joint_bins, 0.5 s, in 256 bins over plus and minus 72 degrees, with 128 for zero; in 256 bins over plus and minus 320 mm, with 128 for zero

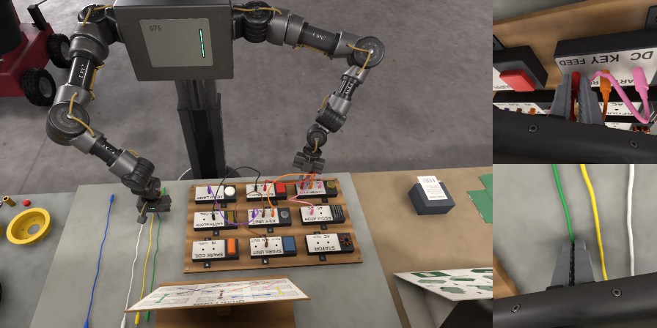R joints 78 9 -125 79 -52 -5 -17, 504 -121 12, 0 0 -100, -1 -100 0, 3. L joints 66 75 -114 112 -17 -21 84, 418 433 67, 42 -19 -89, 41 91 0, 11. Torso joints 904. Base. Camera 1059 181 1032, -61 3 -79, 5 100 0

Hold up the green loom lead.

137 132 132 141 121 129 132 1 127 127 128 127 129 129 128 55 128 128 128 128
